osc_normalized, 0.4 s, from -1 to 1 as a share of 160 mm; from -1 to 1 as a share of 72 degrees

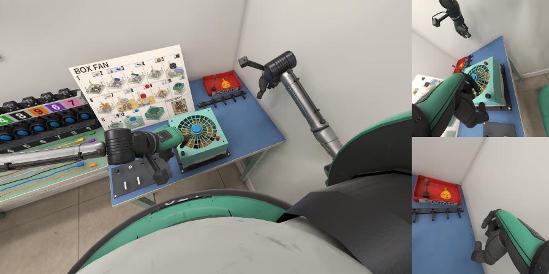R 491 -364 965, 1 0 -100, 81 -59 0, 20, tips 17 22 106, 17 72 108, 6 43 75, -10 40 66, -21 39 60. L 315 14 955, 8 0 -100, -52 85 -4, 14, tips 17 -26 106, 17 -68 108, 7 -43 74, -10 -41 66, -22 -39 60. Base. Head -15 59. Camera 72 -18 1435, 49 -13 -86, -26 -97 0

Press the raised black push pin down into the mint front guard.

[0.000, 0.000, 0.000, 0.000, 0.000, 0.000, 0.58, 0.000, 0.000, 0.000, 0.000, 0.000, 0.000, 0.000, 0.000, 0.000, 0.000, 0.000, 0.000, 0.000, 0.000, 0.000, -0.013, 0.010, -0.144, -0.004, 0.043, 0.039, 0.71, 0.000, 0.000, 0.000, 0.000, 0.000, 0.000, 0.000, 0.000, 0.000, 0.000, 0.000, 0.000, 0.000, 0.000, 0.000, 0.000, 0.000, 0.000, 0.000, 0.000]
